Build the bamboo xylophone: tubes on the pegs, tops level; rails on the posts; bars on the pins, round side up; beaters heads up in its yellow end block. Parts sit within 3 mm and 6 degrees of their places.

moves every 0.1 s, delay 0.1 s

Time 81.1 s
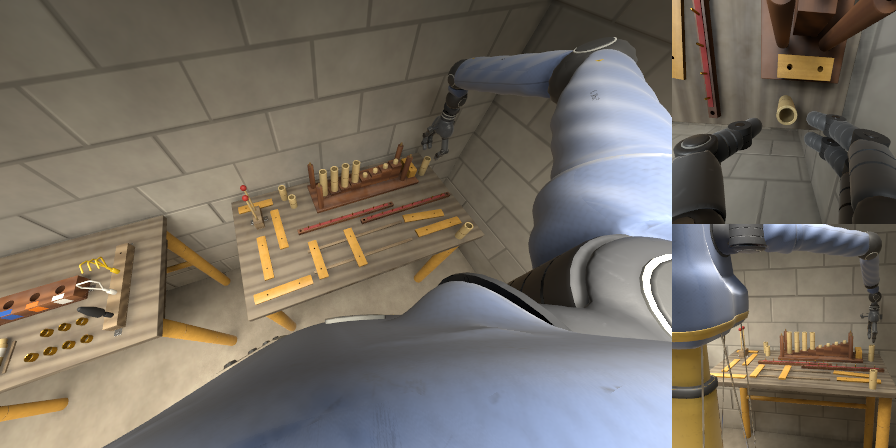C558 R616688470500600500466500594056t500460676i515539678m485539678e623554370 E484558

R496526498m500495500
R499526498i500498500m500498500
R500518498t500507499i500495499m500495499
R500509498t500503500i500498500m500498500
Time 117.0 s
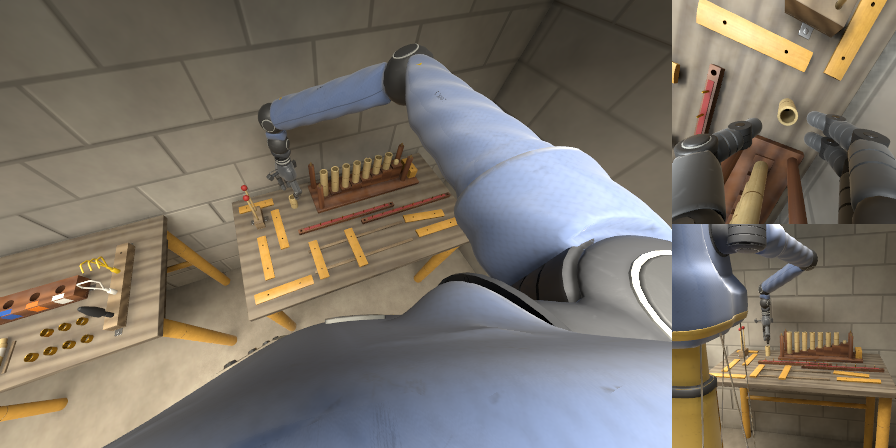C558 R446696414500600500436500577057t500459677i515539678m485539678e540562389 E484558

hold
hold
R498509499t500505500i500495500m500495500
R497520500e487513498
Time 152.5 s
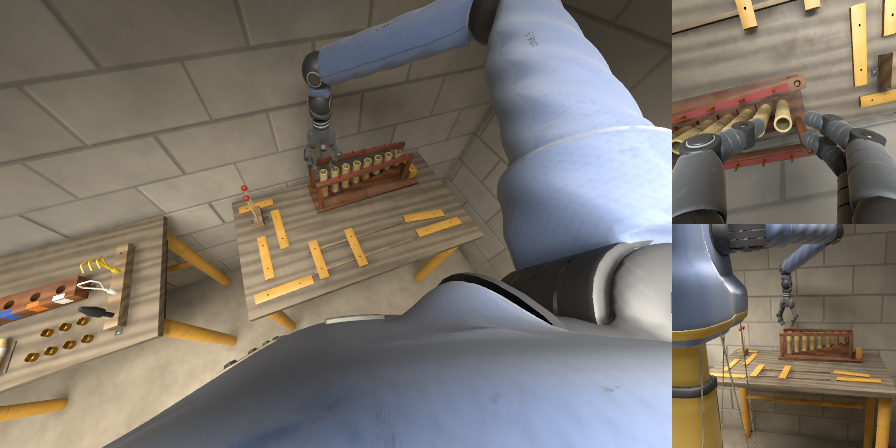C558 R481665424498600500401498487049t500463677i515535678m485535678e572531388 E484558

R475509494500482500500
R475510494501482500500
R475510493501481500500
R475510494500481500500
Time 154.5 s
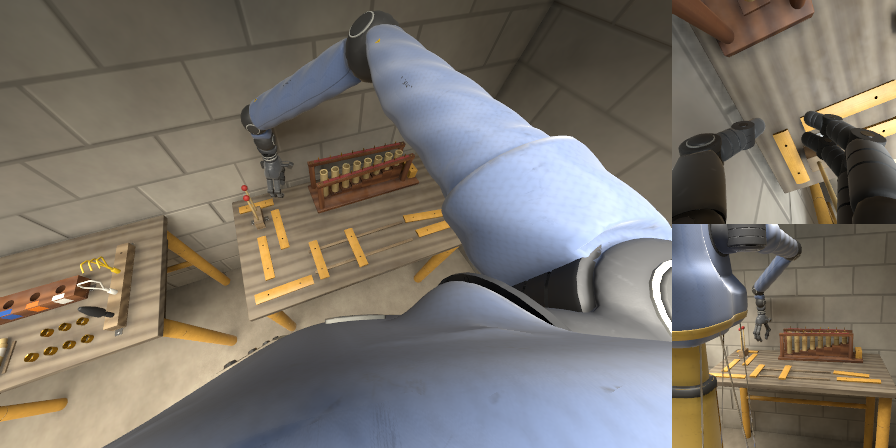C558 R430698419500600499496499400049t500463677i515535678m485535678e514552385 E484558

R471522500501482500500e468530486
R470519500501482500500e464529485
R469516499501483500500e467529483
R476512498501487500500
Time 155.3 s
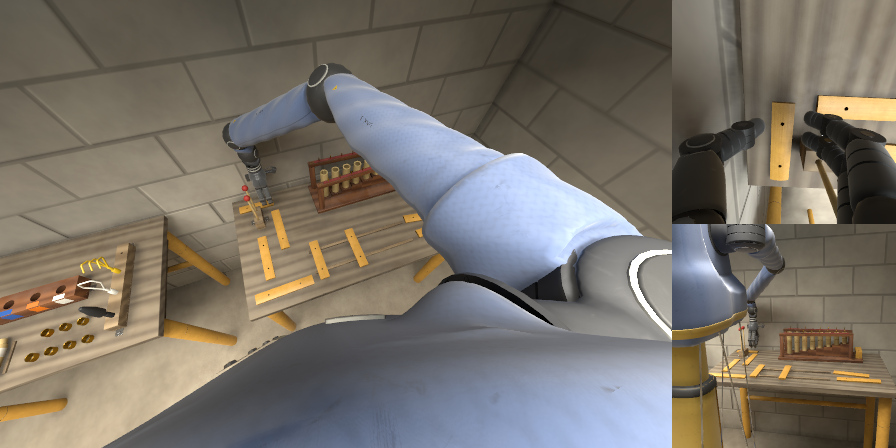C558 R412711420500600500534500406049t500463677i515535678m485535678e496567376 E484558

R500502498
hold
hold
R500499499
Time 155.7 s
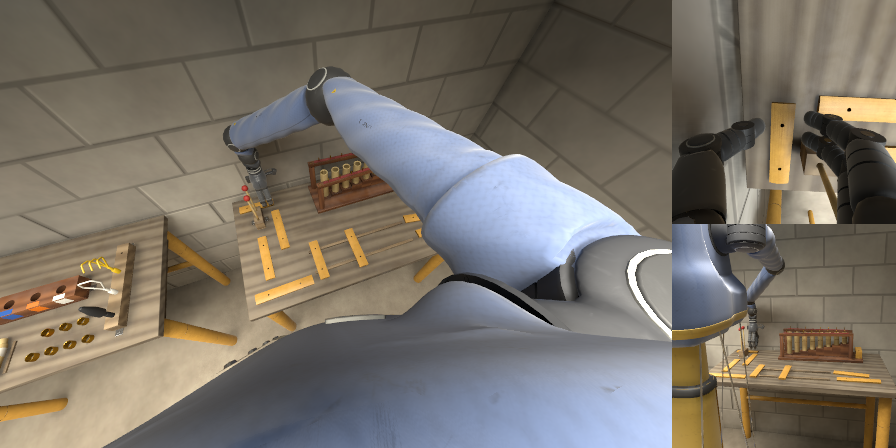C558 R412713419500600500534500406049t500463677i515535678m485535678e495567376 E484558

hold
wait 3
R499506499t500501500i500499500m500499500
R499514499e492522492
R499518498e492529491
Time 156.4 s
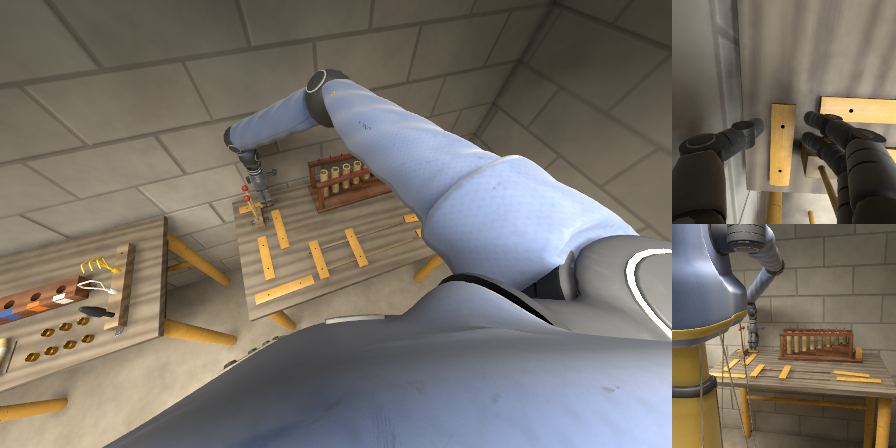C558 R412716420500600500534500406048t500464677i515535678m485535678e495571375 E484558

R499518499500500500500m500499500e491526490
R500513498e492518492
R500507498
R500502499
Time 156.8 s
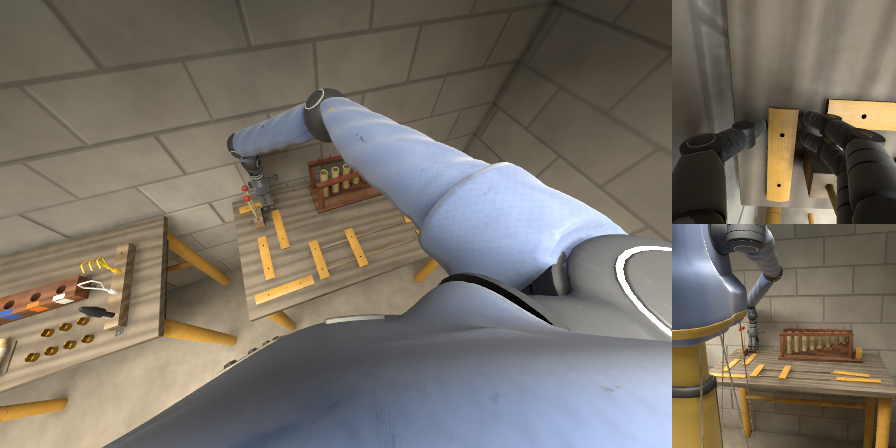C558 R412722419500600500534500406047t500464677i515535678m485534678e494578373 E484558

R500500499
hold
hold
Rt500506500i500495500m500495500
hold
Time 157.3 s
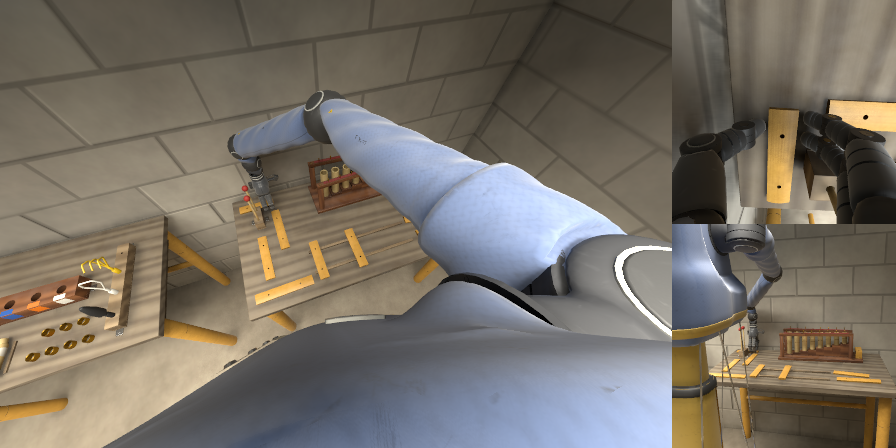C558 R412723420500600500534500406046t500465677i515534678m485534678e493578373 E484558

Rm500495500
Rt500506500i500495500m500495500
Rt500506500i500495500m500495500
Rt500501500i500495500m500499500
Rt500506498i500497499m500496499
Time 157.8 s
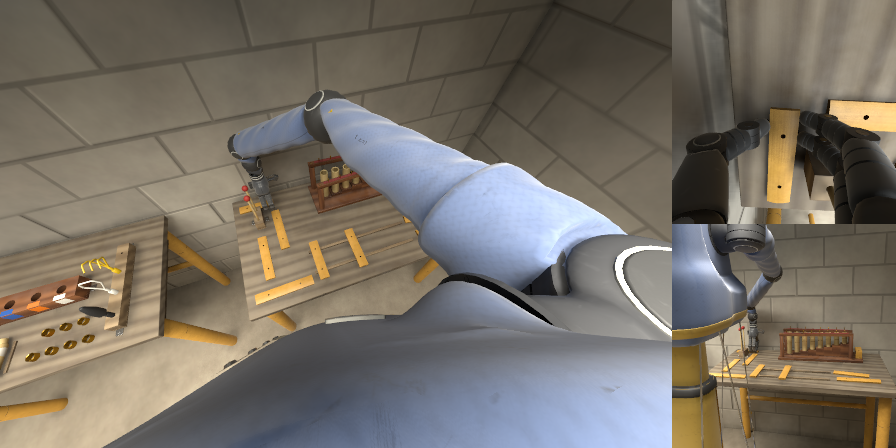C558 R412722420500600500534500406036t500470677i515529679m485529678e493578373 E484558

Rt500511496i500493498m500492498
Rt500517494i500489496m500489496
Rt500515495
Rt500515495i500488497m500488497
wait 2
R502499500
R505498501
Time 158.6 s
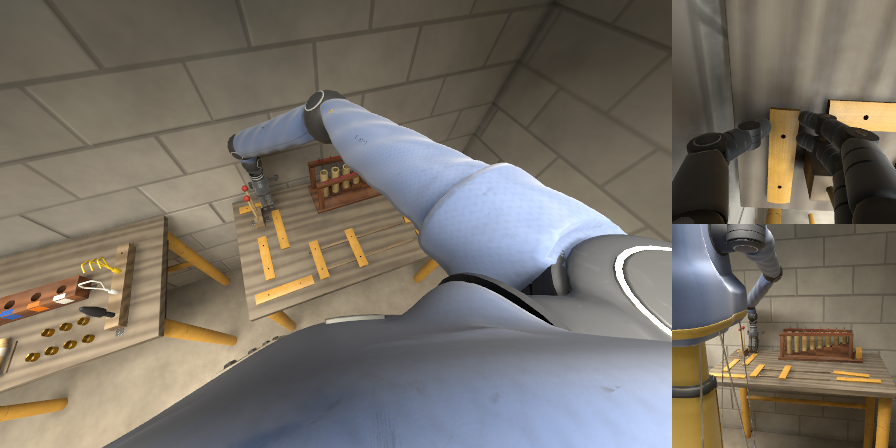C558 R412723420500600500534500406033t500472676i515528678m485528678e494578373 E484558

R510498503
R515498504
R522499506t500513496i500490497m500489497
R528500508t500507498i500494498m500493498
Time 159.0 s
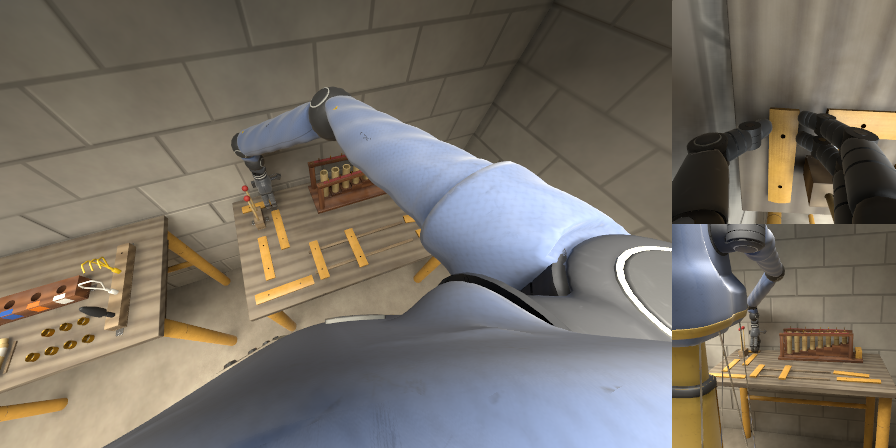C558 R417722422500600500534501406026t500477674i515525677m485526678e500576377 E484558

R532502510t500505499i500496499m500494498
R534502510
R535502506t500507498i500495498m500493498
R535502501t500508498i500494498m500492498
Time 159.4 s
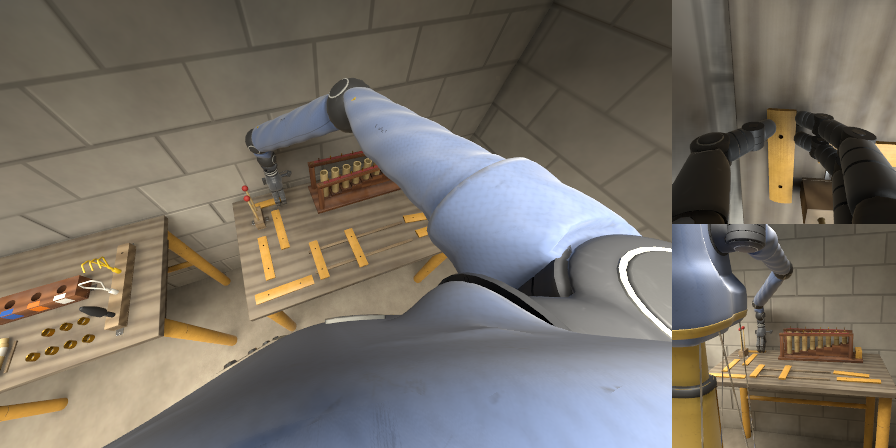C558 R430721426499600501534501406023t500478674i515524677m485525677e512574382 E484558

R533502498499500499500t500509498i500493498
R529502496m500491498
R523503496t500511497i500492498
R517503496m500490497
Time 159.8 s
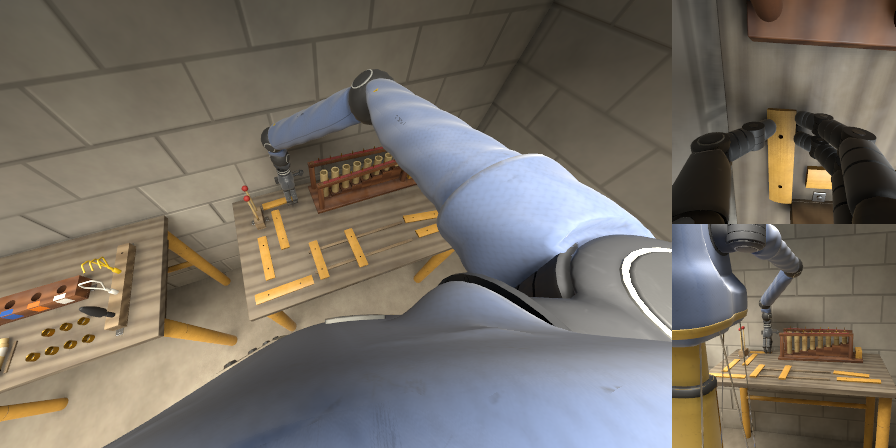C558 R442721426499600501534501406023t500478675i515523677m485524677e524571385 E484558

R511504497e501502500
R507504497
hold
R503505498
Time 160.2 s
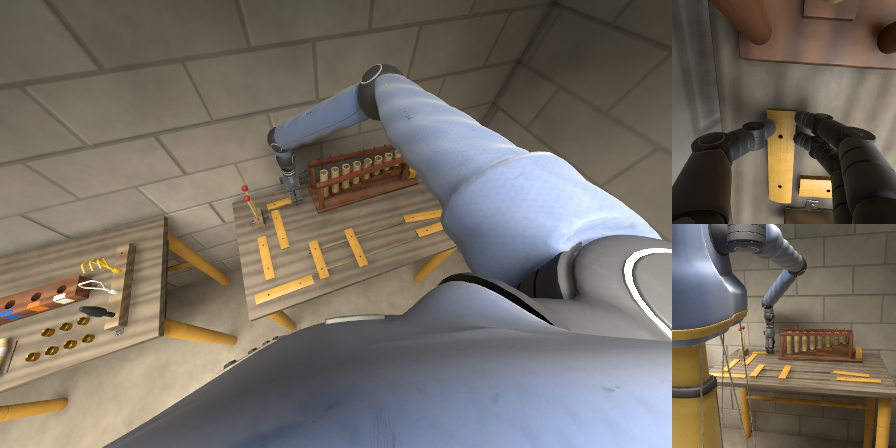C558 R446721426499600501534501406022t500478675i515523677m485524677e526570386 E484558

hold
hold
Rt500506498i500496499m500495499
Rt500501500i500499500m500499500
Rt500498500i500502500m500502500
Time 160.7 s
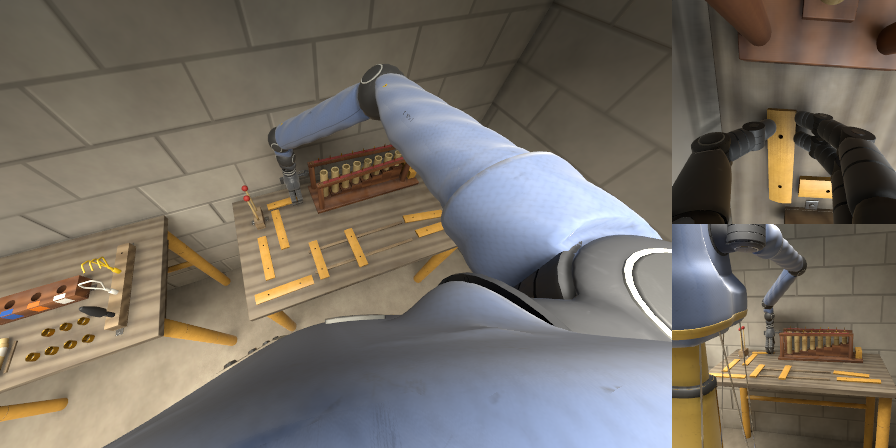C558 R446721426499600501534501406023t500478675i515523677m485525678e526570386 E484558

Rt500497501i500503500m500503500
R502504498t500495501i500504500m500504500
Rt500488502i500508500m500508500
Rt500483502i500509500m500508500
